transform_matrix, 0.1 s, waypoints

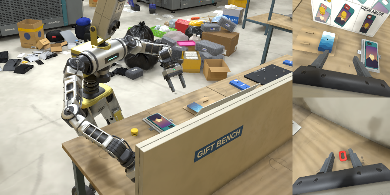R 652 -418 50, 60 32 -73, 47 -88 0, 45. L 433 199 137, 61 -20 -77, -31 -95 0, 77. Base. Camera 1083 -1150 929, -47 73 -50, 83 55 2
right matrix: 0.649 0.467 0.601 0.652 0.340 -0.884 0.320 -0.418 0.681 -0.003 -0.733 0.050; gripper: 0.045
left matrix: 0.731 -0.313 0.606 0.433 -0.238 -0.950 -0.204 0.199 0.639 0.004 -0.769 0.137; gripper: 0.077
base: 0.000 0.000 0.000

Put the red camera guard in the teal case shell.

right matrix: 0.652 0.465 0.598 0.655 0.339 -0.885 0.318 -0.417 0.678 -0.005 -0.735 0.043
left matrix: 0.729 -0.321 0.605 0.433 -0.244 -0.947 -0.208 0.199 0.639 0.004 -0.769 0.137
base: -0.001 0.000 0.000
